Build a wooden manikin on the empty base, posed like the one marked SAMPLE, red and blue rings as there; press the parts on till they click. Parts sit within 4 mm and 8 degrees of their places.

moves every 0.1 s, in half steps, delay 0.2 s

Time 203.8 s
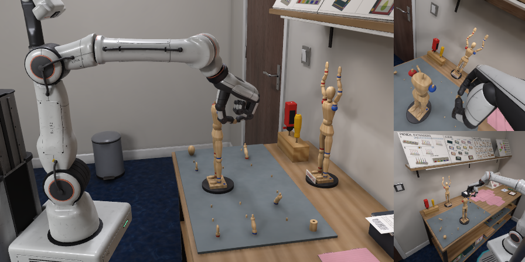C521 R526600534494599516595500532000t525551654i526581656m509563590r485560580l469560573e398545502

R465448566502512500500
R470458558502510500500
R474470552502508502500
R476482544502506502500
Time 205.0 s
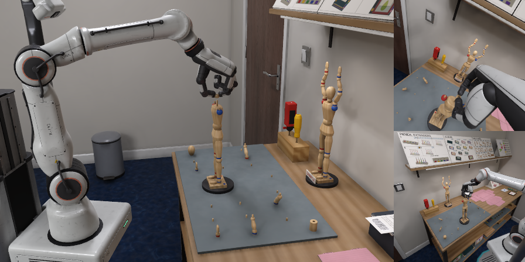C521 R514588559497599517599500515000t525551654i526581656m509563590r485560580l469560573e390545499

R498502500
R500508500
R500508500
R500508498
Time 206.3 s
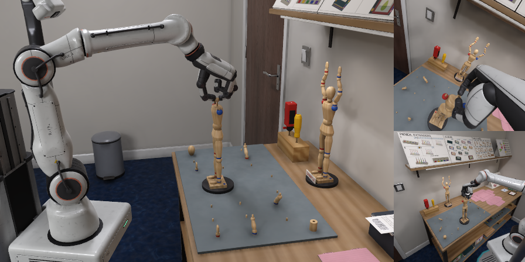C521 R514592559497599517599500515000t525551654i526581656m509563590r485560580l469560573e390545499

R498514498
R498508498t500504498i500496498m500501499r500501499
Rt500501499i500499499m500500499
Rt500499500i500501500m500499500r500499500
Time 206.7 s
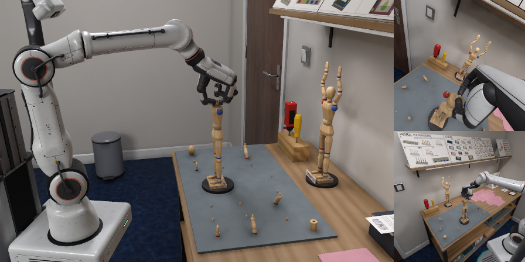C521 R514595559497599517599500515000t525551654i526581656m509563590r485560580l469560573e389545499

Rt500499500i500502500m500499501r500499500
Rt500498500i500502500
Rt500497500i500503500
Rt500494500i499506500m500500502r500500502l500499502
Rt500494500i499507500m500499508r500499506l500500504
Rm500498510r500499505l501497506
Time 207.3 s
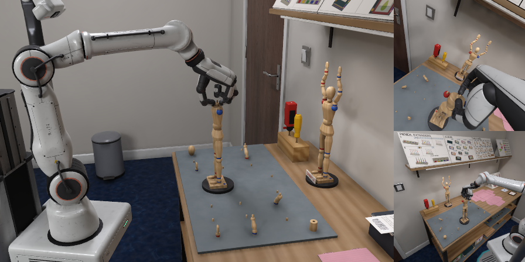C521 R514596559497599517599500515003t524548654i526584656m509563590r486559580l469560573e389545499

Rm500500509r500499508l500499504
Rt500499501m500500507r500499506l501497505
Rr500499506l501499505
Rr500500503l501498504
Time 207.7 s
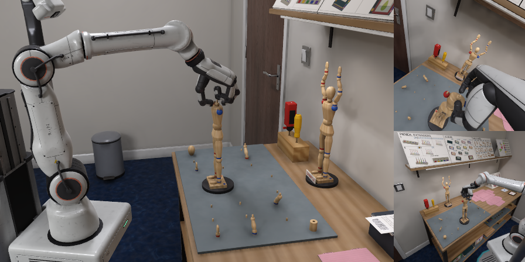C521 R514596559497599517599500515012t524542654i525590656m509561601r486558587l469557579e389545499

Rr500500502l501500502
R500496498r500500501l500500501
R500494498m499501501l500500501
R498488498
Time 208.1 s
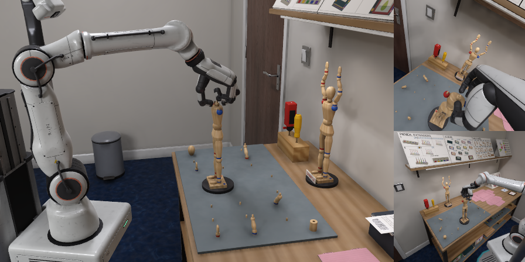C521 R514596559497599517599500515013t524542655i525591656m509561605r486557593l470555584e389545499

R498476498m500500501
R498462498
R498450498
R500446498
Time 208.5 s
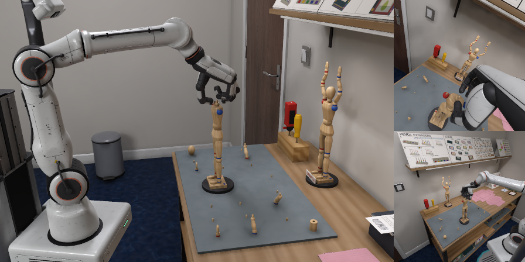C521 R514593559497599517599500515013t524542655i525591656m509562605r486557593l469555584e389545499

R500456498
R498470498
R498484498
hold
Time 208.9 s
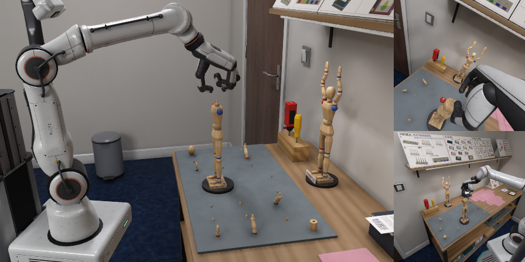C521 R515583559497599517599500515013t524542655i525591656m509562606r486557593l469555584e391545500

hold
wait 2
Rt500499501i499502503m500500501
Rt500490511i498514514m499501512
Rt500474521i500533521m497520548
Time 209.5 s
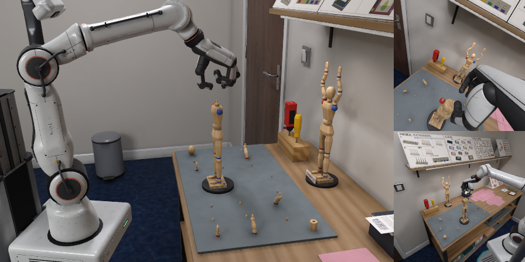C521 R514581559497599517599500515013t524542655i525591656m509562606r486557593l469555584e392545500

Rt501456519i505546515m496560566
Rt500457507i509538504m498579550
Rt497472499i508515500m503554519
Ri505506499m504528502
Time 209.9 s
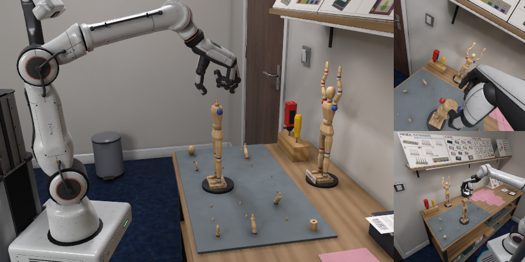C521 R514581559497599517599500515073t524513677i525629679m506585659r486557593l469555584e392545500

Rm502512499
hold
Rt500499500m500503500
Rt500504501i500499500m500498500
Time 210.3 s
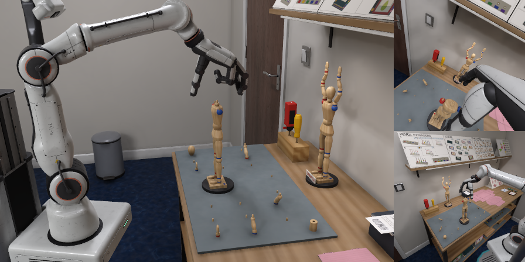C521 R514581559497599517599500515136t522486675i533648677m509646678r486557593l469555584e392545500

R496500506t500513501i500494501m500492500
R492502516498500500500t500516501i500489501m500488500
R488510532t500513500i500487500m500487500
R482520546498500500500t500512500i500489500m500488500
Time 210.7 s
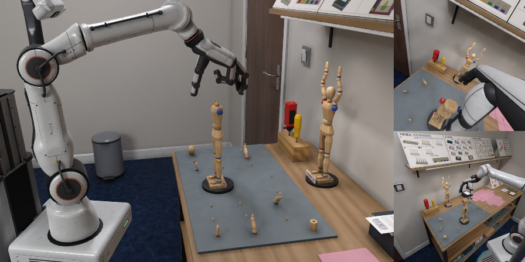C521 R514581560497599517599500515133t521491676i533645678m509645678r486557593l469555584e392545500

R476532560t500513500i500489500m500488500
R473540572496500500500t500514500i500488500m500488500
R471548576496500498500t500512500i500489500m500488500
R469552582496500498500t500510500i500489500m500488500
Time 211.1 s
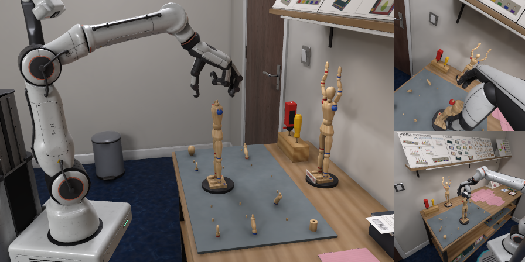C521 R511585570497599515599501515098t521509677i533629678m508628678r486557593l469555584e393545500

R467552580t500509500i500488500m500488500
R469556580498500500500t500508500i500488500m501488500
R469558578496500500500t500508500i500488500m501488500
R471558578496500500500t500498500i500499500m500499500
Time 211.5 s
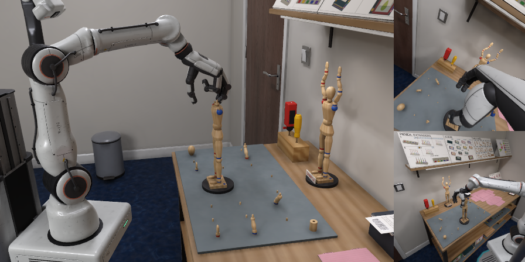C521 R504597587498599511599500515067t521524677i533613678m508612678r486557593l469555584e396545502

R473560574496498500500t500503499i500498499m500498499r500500498l501501499
R471564574496498500500t500501500i500496500m500496500r500500501l501500500
R473566572496500500500t500504500m500496500r500500501
R475568568498500498500t500503500m500497500
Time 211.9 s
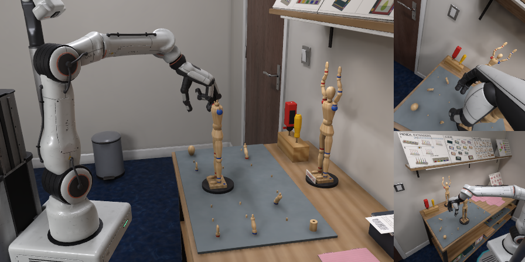C521 R498610605499600506599500515055t521528676i533605678m509604678r486557593l470555584e403545509

R477572562498500498500t500502500m500499500
R474578560498500500500t500499500m500500501
R478580552498500500500t500499500i500499499m500500501
R484580542498500500500t500504499i500497499m500498499r500500499l500500499
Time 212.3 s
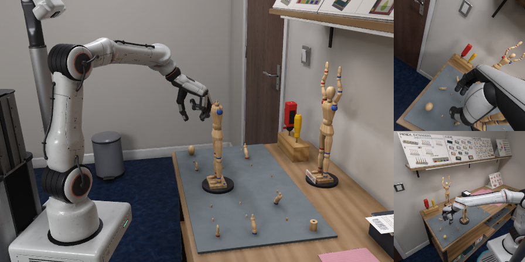C521 R492626620500600503599500514046t522532676i533600678m509599677r486557594l470555585e408547520

R488572528t500502500i501500500m500500499r499500500l500501500
R490566518500500500500t500502500i500499500m500499499r500500499
R494554510t500505500i500498500m500497500r500501497l500501497
R498544504t500508499i499496499m500496499r500500496l501500496
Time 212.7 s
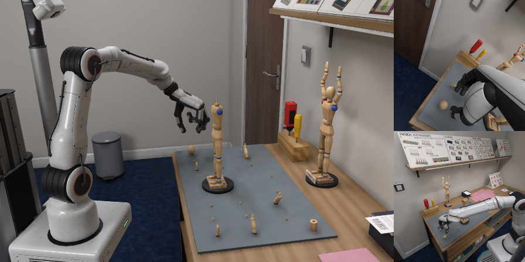C521 R488643630499600500599501514043t522534676i534598678m509598677r486557593l470555584e412551531

R500532500500500500500t500498501i500502501m500502501r500500502l500499501
R500522498i500503501r500500503l500500502
R500510498l500500503
Rr500500501
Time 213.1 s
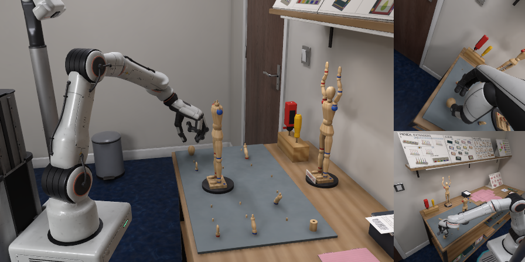C521 R488654632499600499599501514036t522539676i533596677m509596677r486557591l470556582e413553535

hold
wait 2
R500504498
R500514498500498498500
R500524498
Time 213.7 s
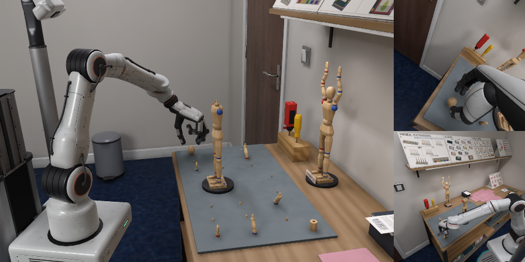C521 R488655632499600500599501514044t522533677i533599678m509599678r486557594l470556585e414553535

R498528496
R498526496
R500520498
R500514498
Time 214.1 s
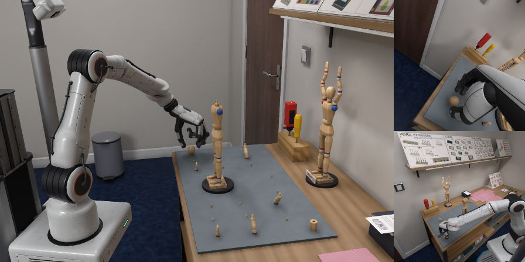C521 R488660632500600499599500515044t522533677i533599678m509599678r486557594l470556585e414553537

R500506498
hold
R500500498
Rt500507500i500494500m500495500
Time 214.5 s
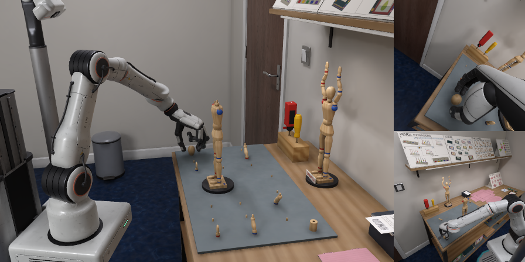C521 R488664632500600500599500515044t522533677i533599678m509599678r486557594l470556585e415554538

hold
R498498498t500506500i500494500m500494500
Rt500506500i500494500m500494500
Ri500494500m500494500
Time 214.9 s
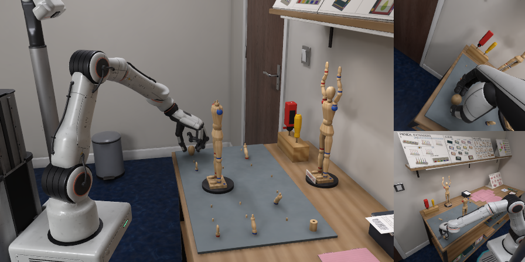C521 R488664632500600500599500515034t522539677i533594678m509595678r486557594l470556585e415554538

Rt500505500i500494500m500494500
Rt500501499i500499499m500494499
Rt500506498i500497499m500499499r500500499l500500499
Rt500510497i499496498m500498498r500501496l500500497
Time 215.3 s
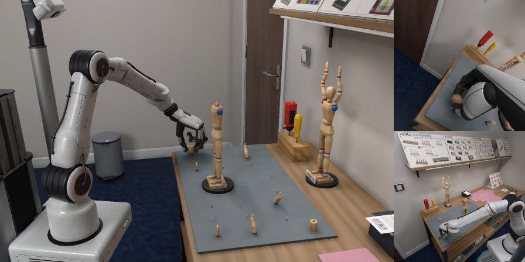C521 R488664631500600500599500515025t522543678i534588679m509589679r486557594l470556585e415554538

Rt500509498i499496499m500499499r500500496l501501496
R500496498m500497499r500500496l501501496
R500492498r500500496l501501496
R500486498r500500496
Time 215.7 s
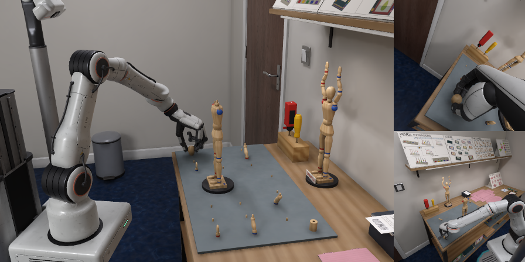C521 R488664631500600500599500515023t521544677i534588678m509589678r486557591l470556582e415554538

R500480498t501507498r500501496l500501497
R500476500r500501496l500501497
R500474500
R498476498r499502498l500501498
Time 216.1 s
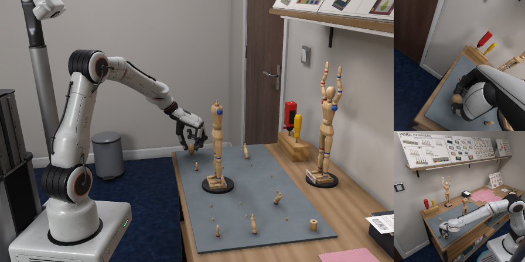C521 R488662631500600500599500515023t521544677i534588678m509589678r486558586l470557577e414554537

R498480498
R500488498
hold
R500498498
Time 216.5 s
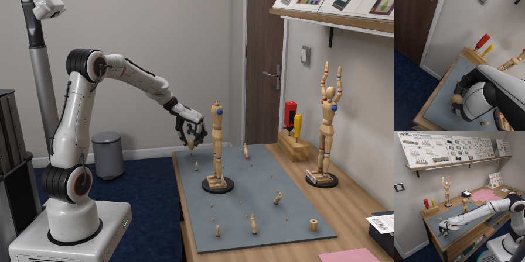C521 R488657631500600500599500515023t521544676i534588678m509589678r486559582l469559575e414553535

hold
hold
R500488498
R498474496
R498456492
